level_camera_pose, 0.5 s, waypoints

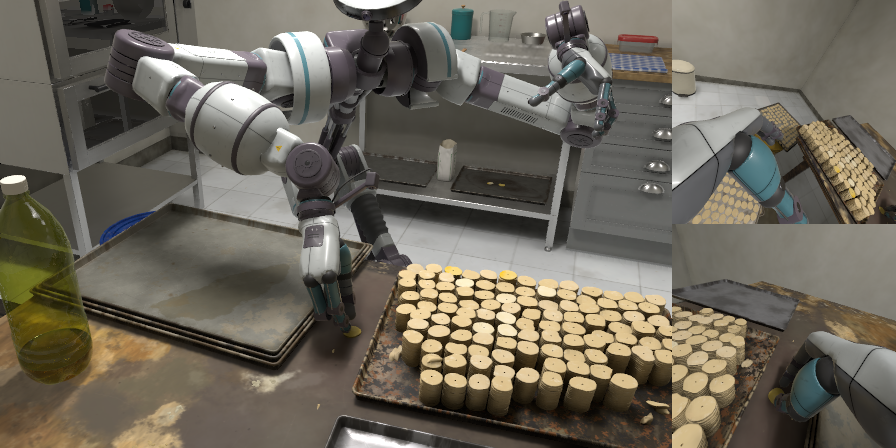R 16 600 852, 31 94 -10, -30 -1 -95, 4, tips 21 41 153, 24 76 155, 9 54 93. L 484 379 1268, -59 58 -56, -78 -23 58, 119, tips 21 13 152, 30 -130 154, 6 -130 154. Camera 633, 0 45 89, 100 0 0
R504650463531594490470499405004t500500500i500500500m500500500 L621595567441558444422477558119t500500500i500500500m500500500

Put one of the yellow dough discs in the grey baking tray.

R505655462532594489470499405004i499501500
